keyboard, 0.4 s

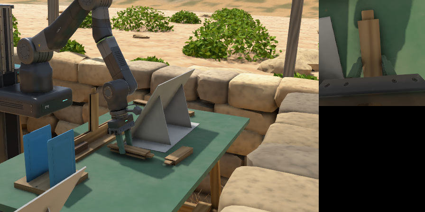R -101 588 1485, 21 97 -10, -45 1 -89, 45. Base. Camera 615, 1 27 96, 100 -4 0

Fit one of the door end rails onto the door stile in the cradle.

> a26 r55 i11 e19 j1 x10
